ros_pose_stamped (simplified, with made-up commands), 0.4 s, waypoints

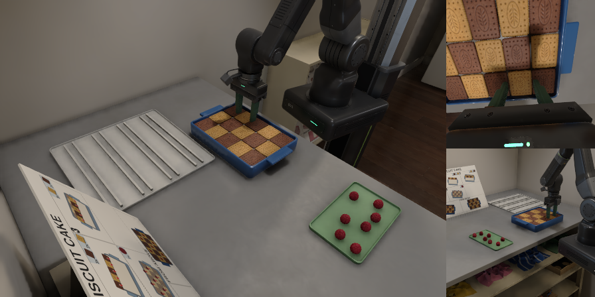R 410 -23 903, 0 0 -100, 22 -98 0, 53. Base. Camera 885 628 1419, -40 -66 -64, -87 49 4
pose: {position: {x: 0.4104, y: -0.0233, z: 0.9028}, orientation: {x: -0.994, y: -0.109, z: 0.002, w: 0.002}}
gripper: {position: 0.0532}
base: {forward: 0.0000, left: 0.0000, turn_left: 0.000}

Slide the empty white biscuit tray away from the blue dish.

pose: {position: {x: 0.4663, y: -0.0268, z: 0.9295}, orientation: {x: -0.971, y: -0.241, z: 0.002, w: 0.002}}
gripper: {position: 0.0132}
base: {forward: 0.0001, left: 0.0000, turn_left: 0.000}
